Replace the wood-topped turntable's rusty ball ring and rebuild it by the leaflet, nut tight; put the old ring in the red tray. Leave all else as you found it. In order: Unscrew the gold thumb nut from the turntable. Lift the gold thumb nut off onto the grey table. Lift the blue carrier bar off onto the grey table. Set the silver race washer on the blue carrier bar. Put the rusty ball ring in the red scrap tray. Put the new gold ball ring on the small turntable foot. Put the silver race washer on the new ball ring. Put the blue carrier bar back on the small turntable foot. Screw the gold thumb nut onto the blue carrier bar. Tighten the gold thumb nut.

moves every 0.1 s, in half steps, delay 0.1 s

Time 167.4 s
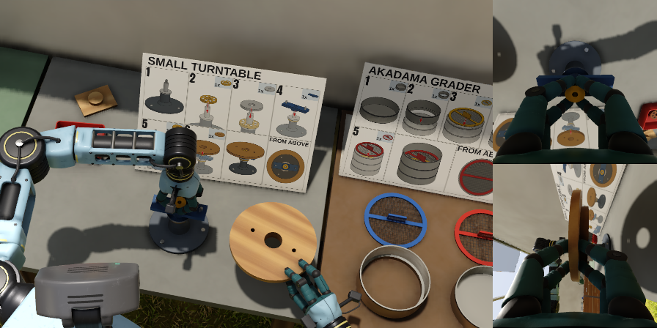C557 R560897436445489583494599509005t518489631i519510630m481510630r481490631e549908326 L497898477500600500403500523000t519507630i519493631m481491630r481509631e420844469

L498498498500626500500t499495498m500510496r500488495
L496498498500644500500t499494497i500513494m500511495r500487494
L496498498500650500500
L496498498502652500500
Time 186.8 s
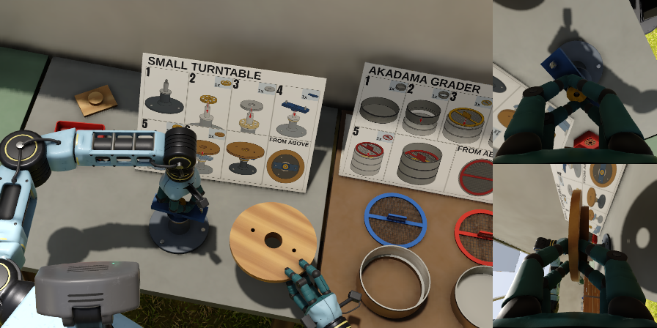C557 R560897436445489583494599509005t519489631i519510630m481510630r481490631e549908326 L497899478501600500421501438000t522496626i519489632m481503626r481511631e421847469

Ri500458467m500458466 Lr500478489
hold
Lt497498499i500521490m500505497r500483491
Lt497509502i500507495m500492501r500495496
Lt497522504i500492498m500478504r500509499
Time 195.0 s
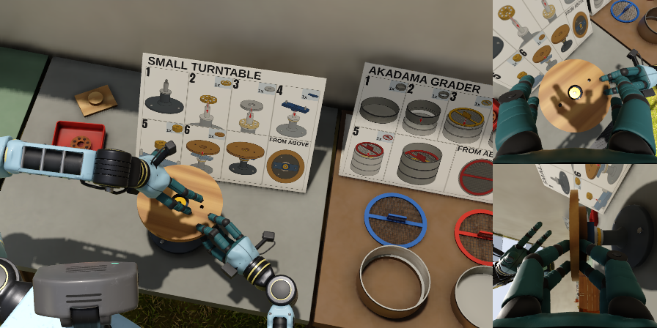C557 R513898463427499569499600501007t518489631i519511631m481512631r481489631e546910349 L495873476552577536556500417112t519566631i519434631m481434631r481566631e391844464

Rt500495500i500504500m500504500r500495500
Rt500486500i500514500m500514500r500486500
Rt500485500m500512500r500485500
Rt500492500i500509500r500491500
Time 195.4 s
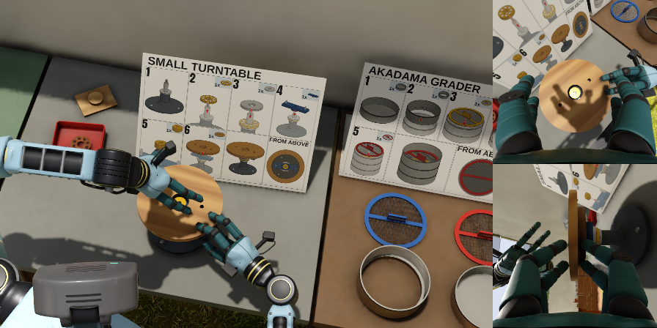C557 R513898463427500569500600500026t518478631i519520631m481520631r481479631e547910349 L495873476552577535556500417112t519566631i519434631m481434631r481566631e391845464

Rr500497500
hold
Rt500501500r500501500
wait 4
R498500500
hold
hold
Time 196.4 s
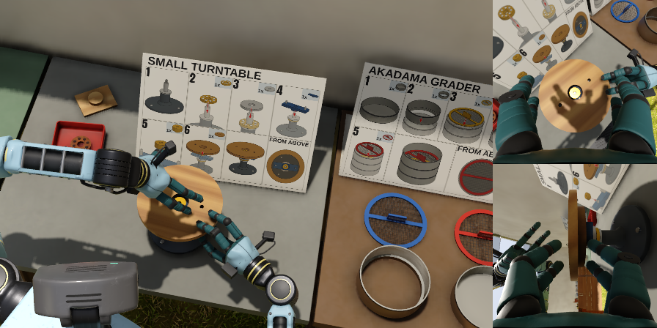C557 R513898463427500569500600500036t518474631i519526631m481526631r481474631e547910349 L495873476552577535556500417112t519566631i519434631m481434631r481566631e391844464

hold
R516498481
R535498463t500494500i500506500m500506500r500494500
R559492440t500488500i500512500m500512500r500488500
R572488427
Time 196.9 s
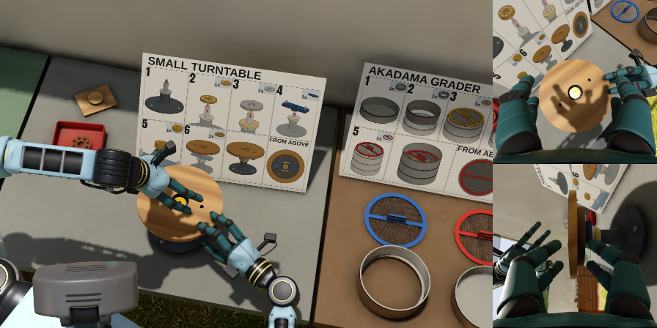C557 R515898461427500569500600500039t518472631i519527631m481527631r481473631e548910348 L494873476552577535556500417112t519566631i519434631m481434631r481566631e391844464

R570484429
R559484440
R539488461
Rm500501500
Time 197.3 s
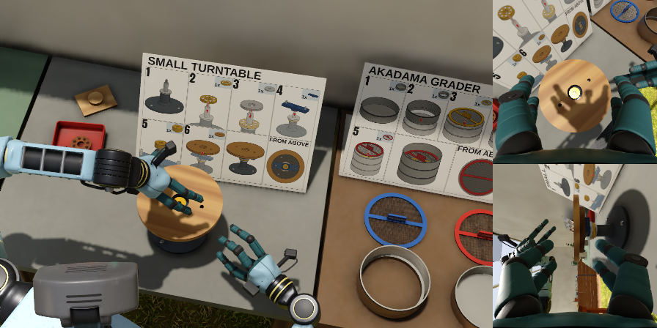C557 R524897452428500569500600500059t518462631i519537631m481537631r481463631e552908338 L495873476552577535556500417112t519566631i519434631m481434631r481566631e391845464

hold
hold
hold
hold
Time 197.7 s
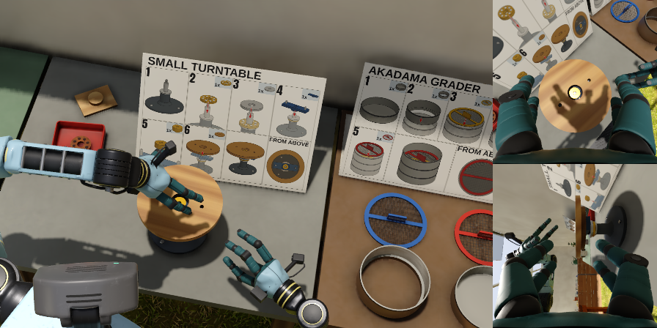C557 R528896448427500569500600500060t518462631i519537631m481538631r481462631e552907336 L495873476552577535556500417112t519566631i519434631m481434631r481566631e391845464

hold
hold
hold
hold
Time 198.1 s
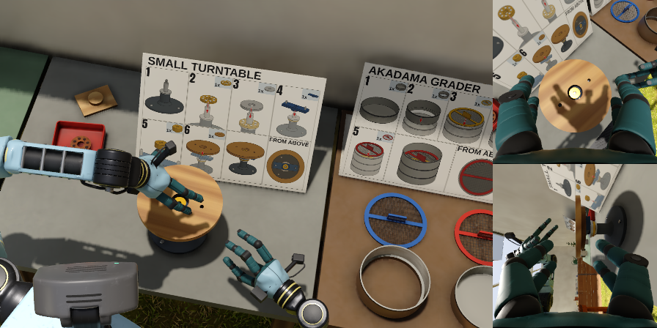C557 R528896448427500569500600500060t518462631i519537631m481538631r481462631e552907336 L495873476552577535556500417112t519566631i519434631m481434631r481566631e391844464

hold
hold
hold
hold
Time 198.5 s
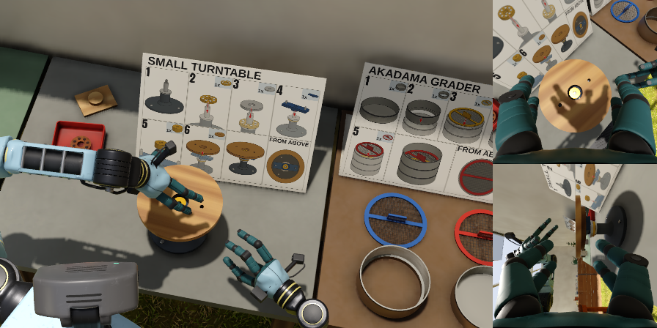C557 R528896448427500569500600500060t518462631i519537631m481538631r481462631e552907336 L495873476552577535556500417112t519566631i519434631m481434631r481566631e391844464

done
